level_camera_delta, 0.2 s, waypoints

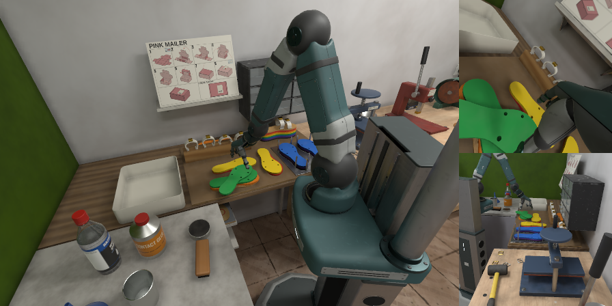R 9 570 819, 1 100 1, -57 0 83, 70, tips 15 -11 123, 15 104 124, 7 44 74. Base. Camera 1581, -3 54 84, 100 6 0

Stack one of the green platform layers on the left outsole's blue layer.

R499508501500500500499t501500500m500500500
